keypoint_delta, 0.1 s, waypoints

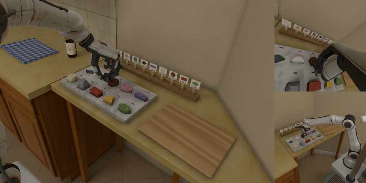R -123 509 833, 1 100 -1, 91 0 41, 29, tips 22 40 176, 33 91 178, 9 90 178, -14 61 79, -31 59 72. Base. Camera 604, 2 58 81, 100 -4 0

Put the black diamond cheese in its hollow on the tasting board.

R438501577517499501482500503t501511497i499495499m500494498r500500499l501499501 B500500500
